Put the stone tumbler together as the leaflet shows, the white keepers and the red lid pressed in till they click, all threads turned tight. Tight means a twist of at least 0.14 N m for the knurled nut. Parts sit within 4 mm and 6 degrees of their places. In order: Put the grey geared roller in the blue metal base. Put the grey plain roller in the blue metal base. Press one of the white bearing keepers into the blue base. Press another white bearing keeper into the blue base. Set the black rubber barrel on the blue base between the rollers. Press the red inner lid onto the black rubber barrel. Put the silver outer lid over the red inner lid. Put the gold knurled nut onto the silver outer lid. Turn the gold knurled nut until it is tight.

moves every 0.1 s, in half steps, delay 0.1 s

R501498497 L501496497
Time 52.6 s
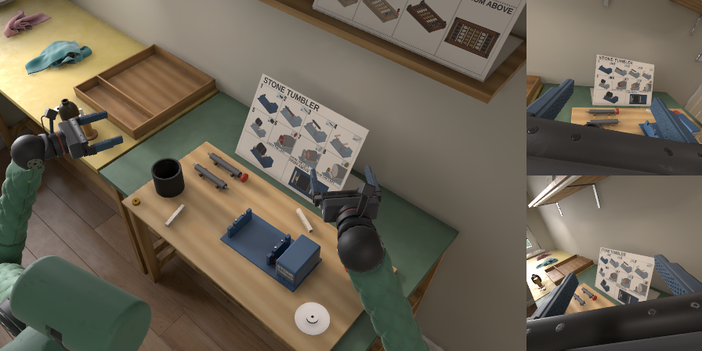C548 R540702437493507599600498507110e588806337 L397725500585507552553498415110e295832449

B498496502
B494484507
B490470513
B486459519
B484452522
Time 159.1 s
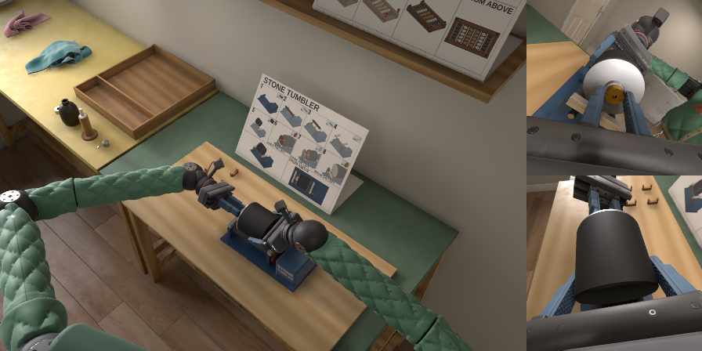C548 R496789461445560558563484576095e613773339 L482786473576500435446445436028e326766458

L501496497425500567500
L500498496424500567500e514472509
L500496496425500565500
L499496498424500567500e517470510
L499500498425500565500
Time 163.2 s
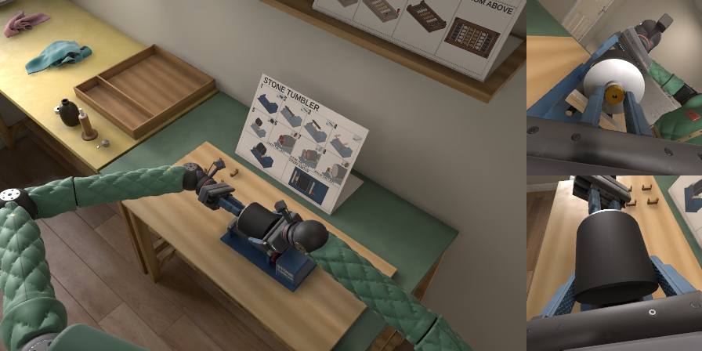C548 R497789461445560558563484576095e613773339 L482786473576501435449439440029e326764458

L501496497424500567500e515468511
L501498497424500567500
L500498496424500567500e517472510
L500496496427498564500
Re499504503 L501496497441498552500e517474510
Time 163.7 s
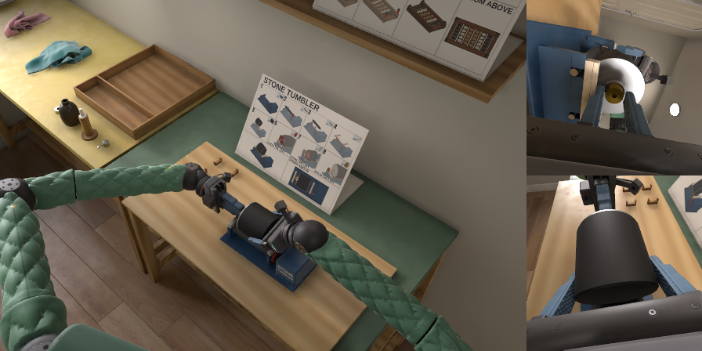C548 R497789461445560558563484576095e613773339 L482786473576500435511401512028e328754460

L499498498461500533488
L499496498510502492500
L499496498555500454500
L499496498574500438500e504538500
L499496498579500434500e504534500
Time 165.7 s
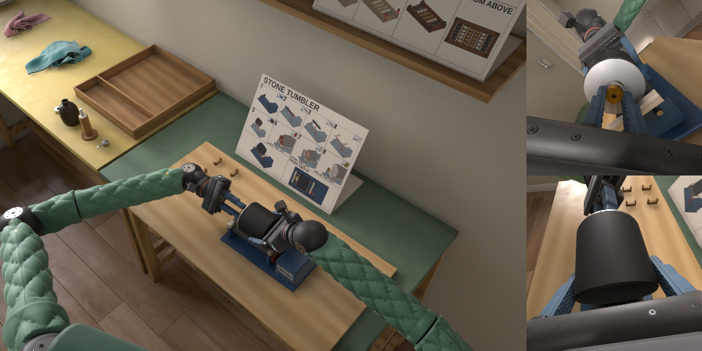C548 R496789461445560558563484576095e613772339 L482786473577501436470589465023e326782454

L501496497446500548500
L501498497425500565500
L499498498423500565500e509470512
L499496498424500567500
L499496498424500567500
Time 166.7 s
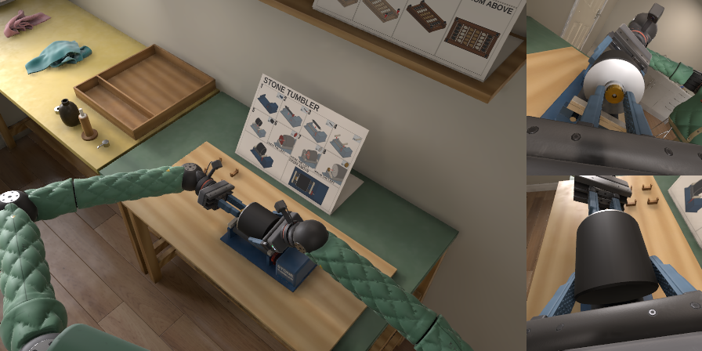C548 R496789461445560558563484576095e613773339 L482786473576500436443455432028e326766458

L499496498424500567500
L501496497425500565500e518468512
L501496497425500565500
L501498497425500567500
L501496497427500564500e517470510
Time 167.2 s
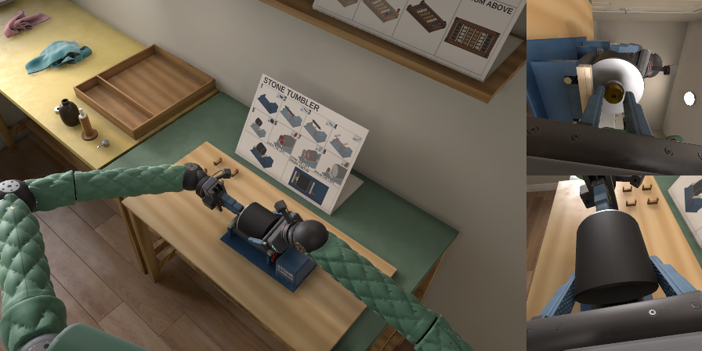C548 R496789461445560558563484576095e613772339 L482786473576500435492401490028e327757459

L499496498439500552500
L499496498455500539500
L499496498478500520500
L500498496494500507500
hold
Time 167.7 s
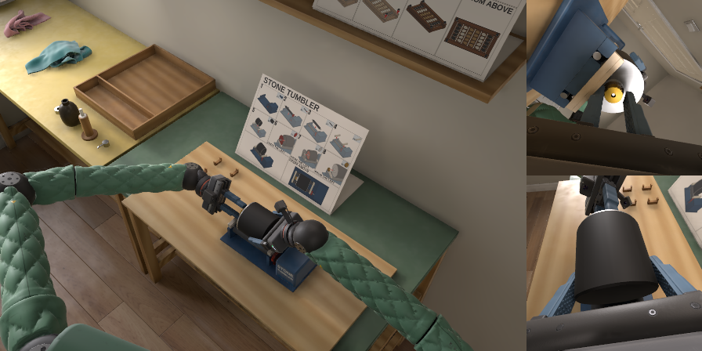C548 R496789461445560558563484576095e613772339 L482786473576500435532413538028e328751460

L501496497
L501496497507500495488
L501496497534500471500e508518503
L499496498563500447500
L499496498575500435500e504538500
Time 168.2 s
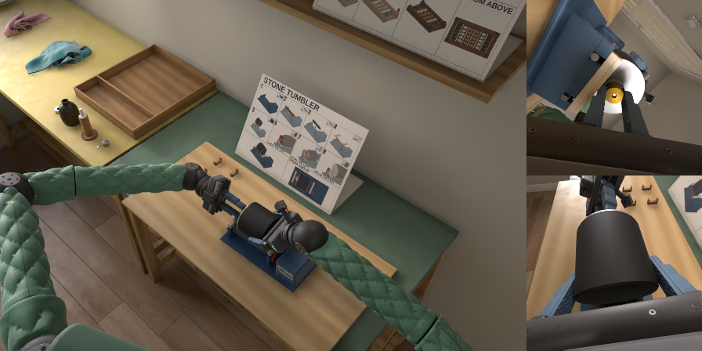C548 R497789461445560558563484576095e613772339 L482786473576501435525407528023e328752460

L499496498576500433500
L501496497576500433493e507534501
L501498497578500432504
L501496497577500435500
L499496498577500435500e506536500
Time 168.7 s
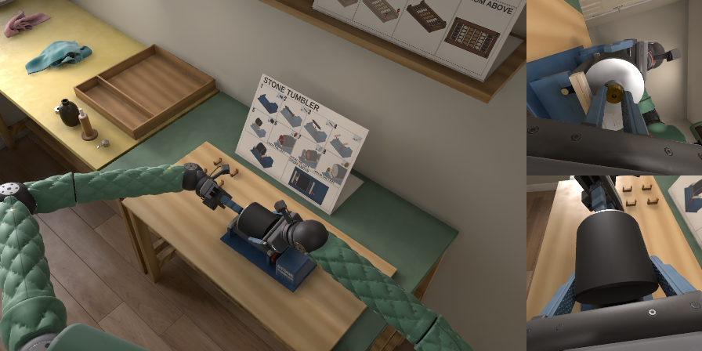C548 R496789461445560558563484576095e613772339 L482786473577501436460422452023e326763458

L499498498579500434500
L501498497575502435500
L501498497577502435500e510540498
L501498497578500432500
L501498497578500432500e507536497
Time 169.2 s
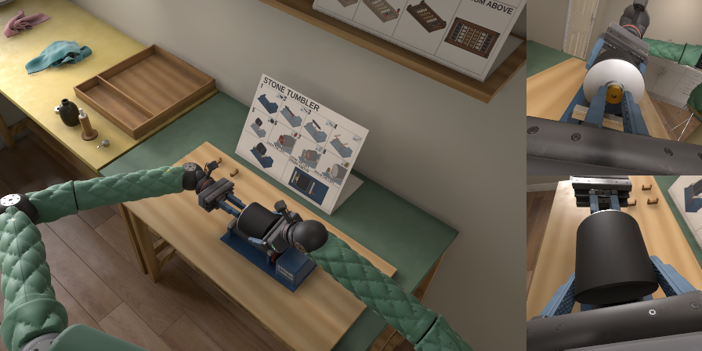C548 R496789461445560558563484576095e613772339 L482786473577501436436508424023e325772456

L499498498579500434500
L502496499577500435500
L500496500573500436500e514544497
L500496500561500448500
L500496500539500467510
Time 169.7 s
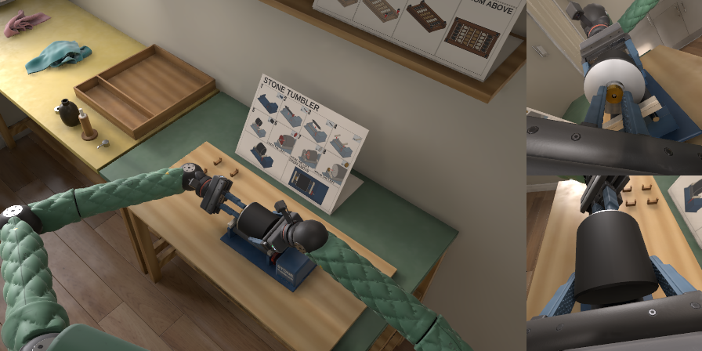C548 R496789461445560558563484576095e613772339 L482786473577500436462581455023e326780455

L500496500490500508505
L501496497446500548500e506474510
L501496497425498565500
L499498498422498568500e507466512
L499498498422500568500
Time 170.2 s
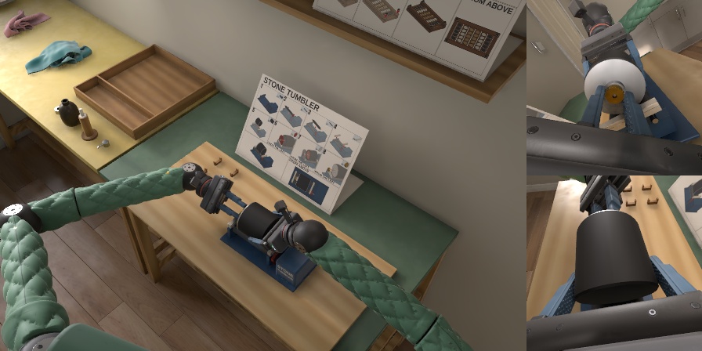C548 R496789461445560558563484576095e613772339 L483786473577501436447556437028e325775456

L501496497425500565500e512468513
L501496497425500565500
L499496498424500567500
L501496497422500568500e511468511
L501496497425498565500
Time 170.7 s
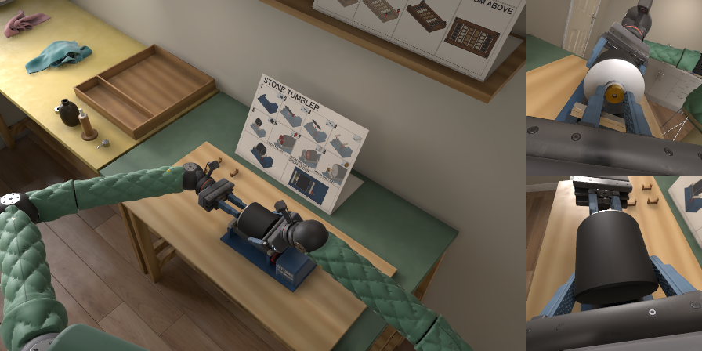C548 R496789461445560558563484576095e613772339 L482787473576501435438472427028e326768457

L501496497425500565500
L499498496424500567500e515470511
L501496497425500567500
L501496497425500565500
L501496497423500565500e517472510
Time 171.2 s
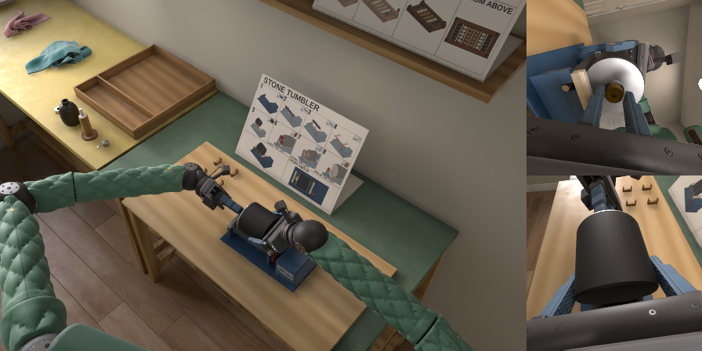C548 R496789461445560558563484576095e613772339 L482786473576501435480405476028e327759459

L499496498425500565500
Re497508503 L501496497441500552500e517474510
L501498497464500534489
L501496497512500491500
L499498498556500452500
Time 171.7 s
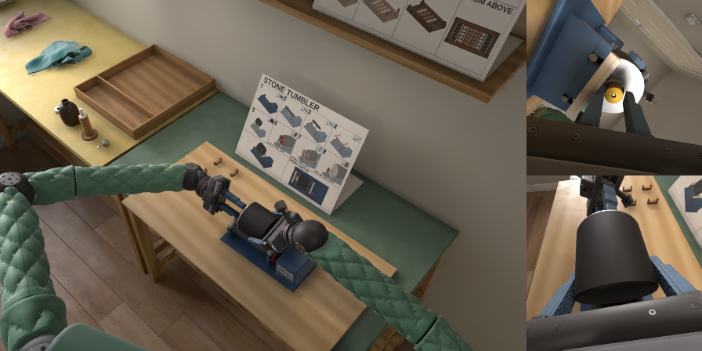C548 R496789461445560558563484576095e613773339 L482786473576500435529411534028e329751460

L499496498574500438500e502536499
L499496498579500434500
L499496498578500432493e504534500
L499498498578500432504
L499496498577500435500
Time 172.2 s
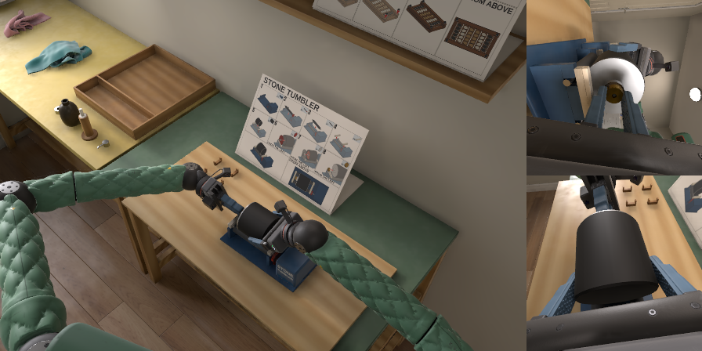C548 R496789461445560558563484576095e613773339 L482786473576500436471411464023e326761459

L499496498579500434500e506540498
L499496498579500434500
L499498498576500433500e508536499
L499498498576502433500
L499496498577502435500
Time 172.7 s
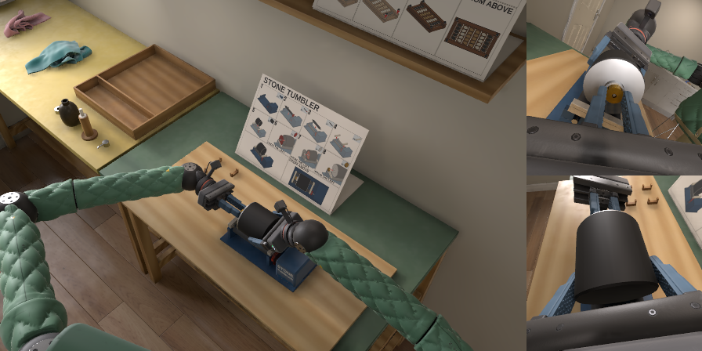C548 R496789461445560558563484576095e613773339 L482786473577500436436489424023e325770457

L499496498575500435500e510538498
L499496498579500434500
L500496500577500435500
L500498500573502436500e512538497
L500496500559500448500
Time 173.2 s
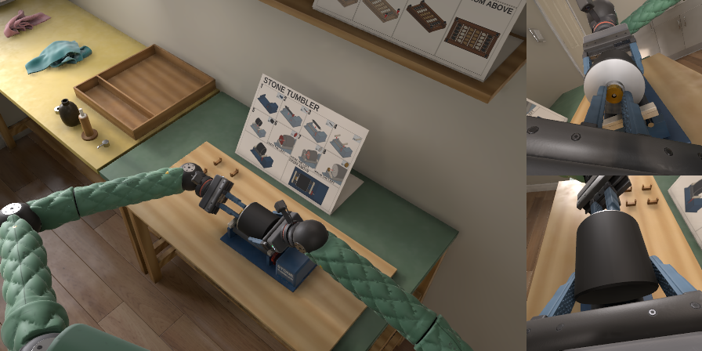C548 R496789461445560558563484576095e613773339 L482786473577501436454570445023e325778455

L500496500539500467510
L500496500490500508505
L500496500446500548500
L500498496425500565500e507466512
L500498496422498568500
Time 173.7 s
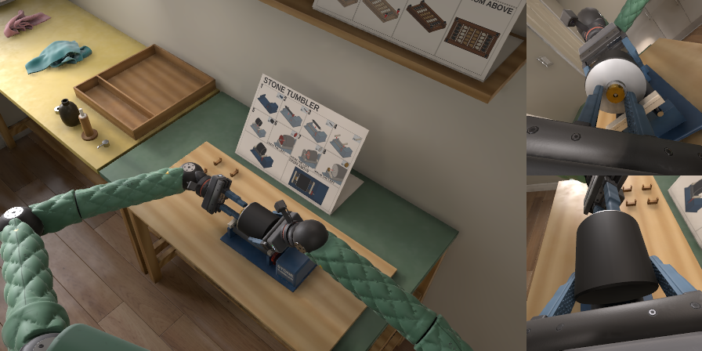C548 R496789461445560558563484576095e613773339 L482786473577501436460578453029e326780455

L499496498422498568500
L499498498424500567500e512470513
L501498497425500565500
L501496497423500565500e514466514
L500496496423500565500
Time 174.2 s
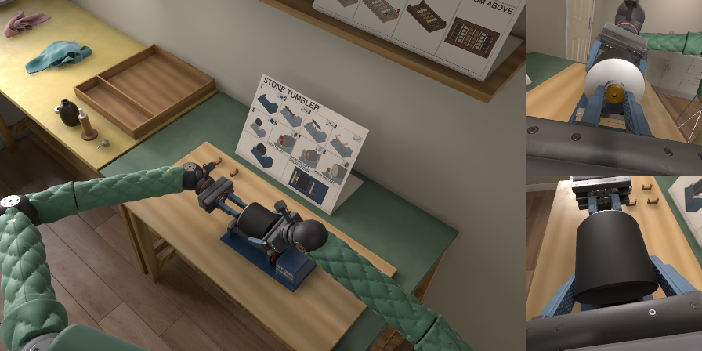C548 R496789461445560558563484576095e613773339 L482786473577501436436492424028e326770457

L501494497424500567500
L501496497424500567500e515472511
L501496497425500565500
L501496497424500567500e515468511
L500498496424500567500
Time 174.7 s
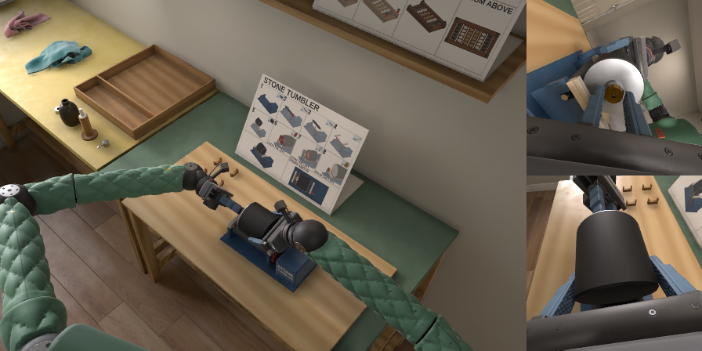C548 R496789461445560558563484576095e613773339 L482786473576500435474409469027e327758459

L501496497423500565500
Re495506504 L499496498425500565500e519470510
L499498498440500554500
L501496497457500539500
L501498497478500520500
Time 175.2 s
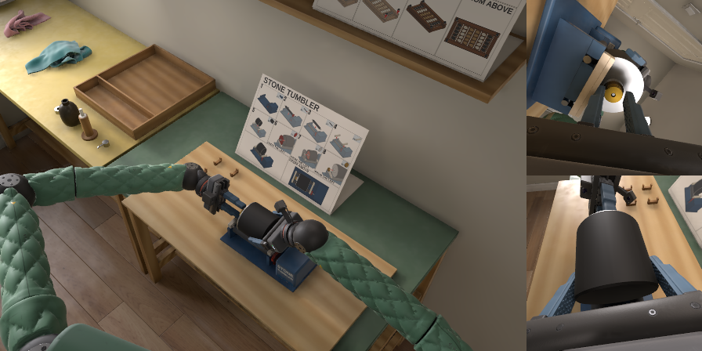C548 R496789461445560558563484576095e613773339 L482786473576500435525408529028e328752460

hold
hold
L501496497533500474489e508514503
L501496497563500447500
L499498496570500439500e502538499
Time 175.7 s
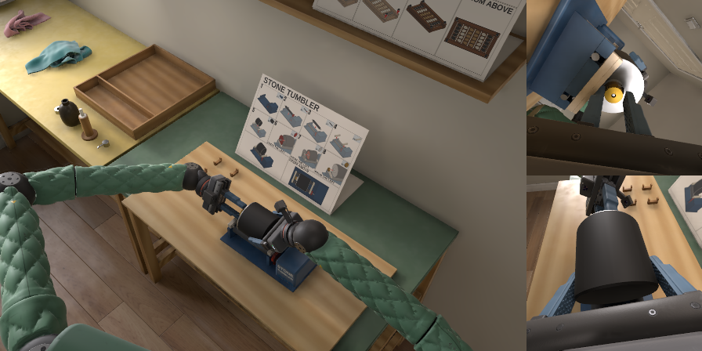C548 R496789461445560558563485576095e613773339 L483786473576501435525408529028e328752460

L499496498570500439500
L499496498572500437500e504534500
L501496497572500437492
L501496497572500439500
L499496498570500439500e506534500
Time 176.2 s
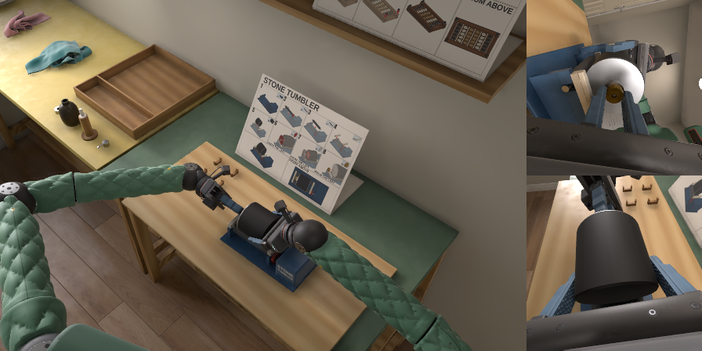C548 R496789462445560558563484576095e613773339 L482786473576501436469413462023e326761459

L499498498556500452500
L499498498543500463500
L499498498522500480500
hold
hold
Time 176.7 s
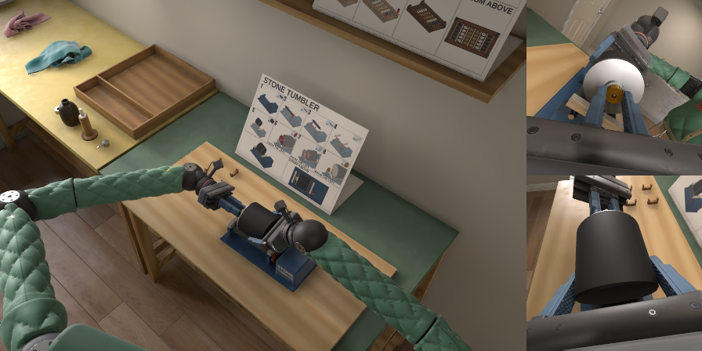C548 R496789462445560558563484576095e613773339 L482786473577500436442458430023e326767457

L499498498513500490500
L499498498526500479500
L499498498529500475500e510514503
L499498498530500477500
L501496497531500475500
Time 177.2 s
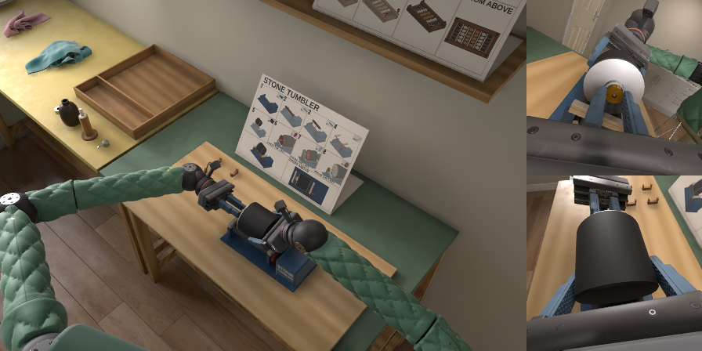C548 R496789462445560558563484576095e613773339 L482787473577500436437480425023e325769457

L499496498531500475504
L499496498529500475500
L499496498529502475500e512516504
L499496498531502475500
L501496497529500475500
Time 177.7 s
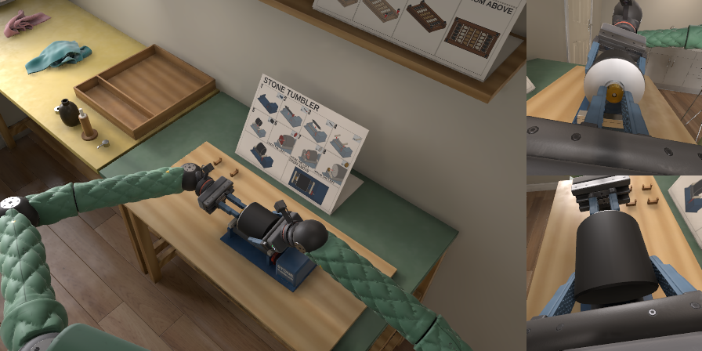C548 R496789461445560558563484576095e613773339 L482787473577501436436513424023e325772456

L499496498522500480500
R501496497500500500500 L501496497494500507500
hold
hold
hold
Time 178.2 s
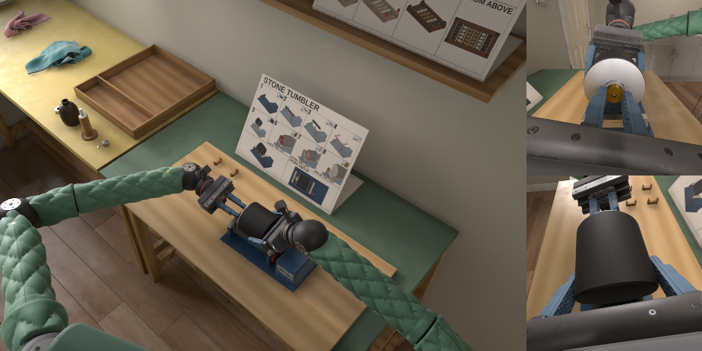C548 R496789462445560558563485576095e613773339 L482786473577502436438524426023e325773456

hold
L499496498506500493500
L499496498514500488500
L501496497517500484500
L501496497517500484500
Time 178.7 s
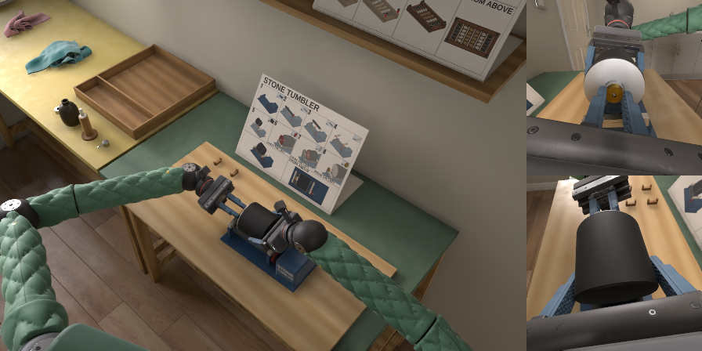C548 R496789462445560558563483576095e613773339 L482786473577501436439530427023e325774456

L501498497513500488500
hold
L501496497502500499500
hold
hold
R499498496498500501514 L499496498502500499510
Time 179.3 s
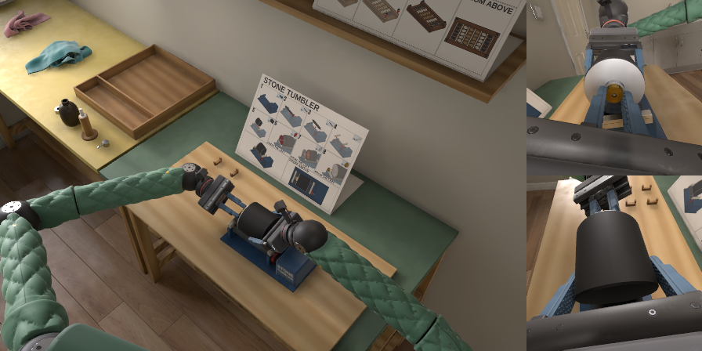C548 R497789462445560558563483576095e613773339 L483786473577501436441540430023e325776456

L499496498502500499505e509498505
hold
L501498497
R501496497
L497498499
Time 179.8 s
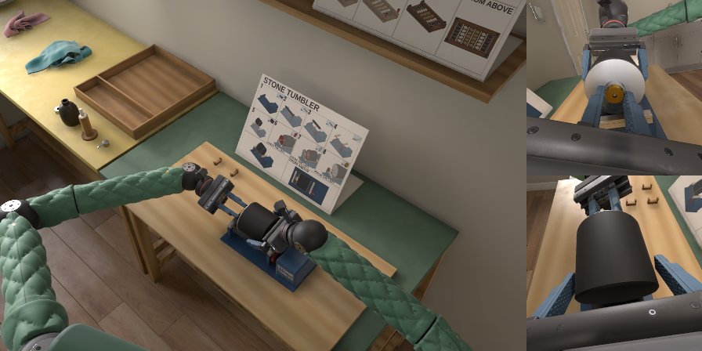C548 R496789461445560558563484576109e613773339 L482786473577501436441541430028e325775456

L491496504
R504494494 L485496510
R506490489 L479494517
R512482482 L470488523
R519476477 L464478528
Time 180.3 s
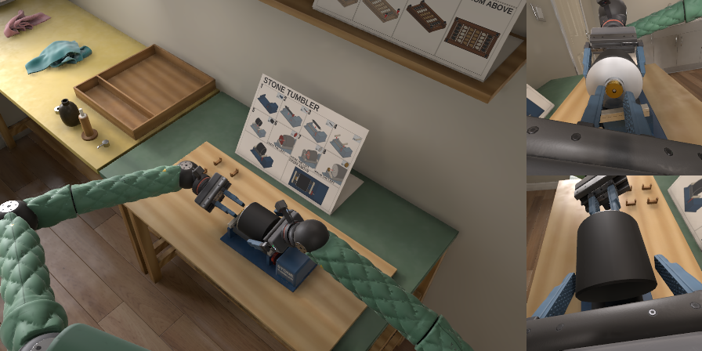C548 R497788461445560558563484576109e613772338 L479786476577501436441541430028e324774455

R524466473 L459462532
R527458470 L458448530500500500540e488480496
R530448467 L459436521500500500540e491474499
R529436465 L462426513500500500540e488476496
R526426464 L468430502500500500533e487482494
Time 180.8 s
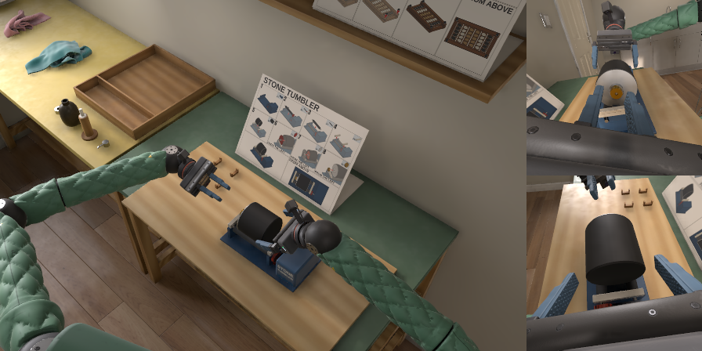C548 R504779454445560558563484576109e618767330 L468775484577501436441541430042e318769452

R524418464 L473438498e490484496
R518418465 L483456496
R512416465 L492470497
R508422467e507462486 L497484497
R503432471
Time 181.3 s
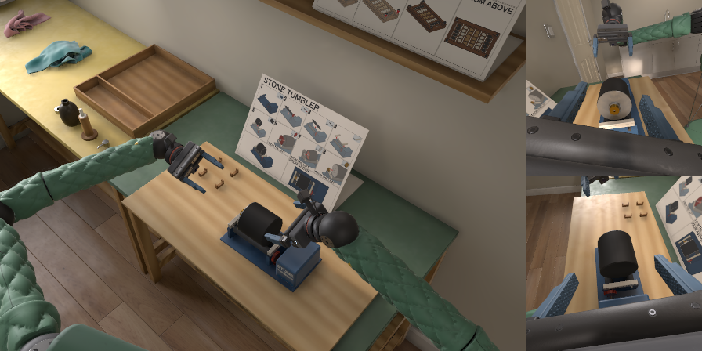C548 R510757444445560558563484576109e622757323 L462762484577501436442541430075e313764450

R502448478
R500470485
R501484491
hold
hold
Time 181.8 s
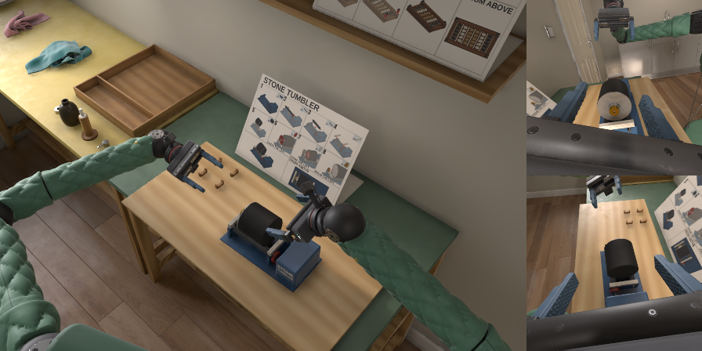C548 R510746440445560558563484576109e623750321 L461761484577501436441541430075e313764450

hold
hold
hold
hold
hold
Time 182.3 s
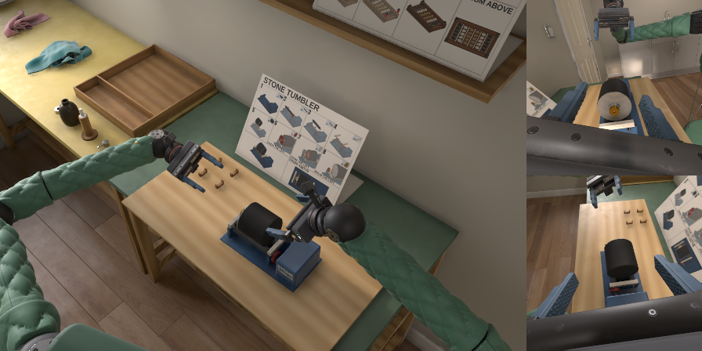C548 R510746440445560558563484576109e623750321 L462761484577501436441541430075e313764450

hold
hold
hold
hold
hold
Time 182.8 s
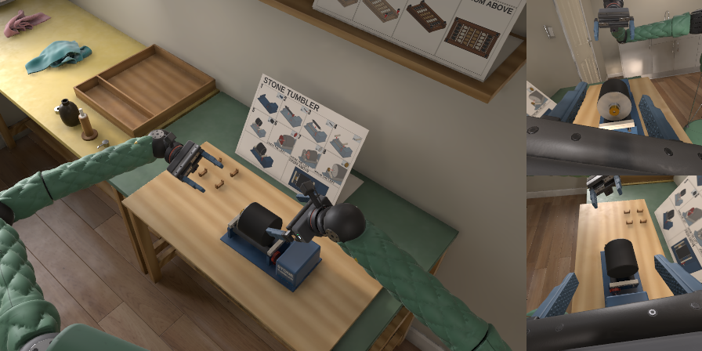C548 R510746440445560558563484576109e623750321 L462761484577501436441541430075e313764450

done
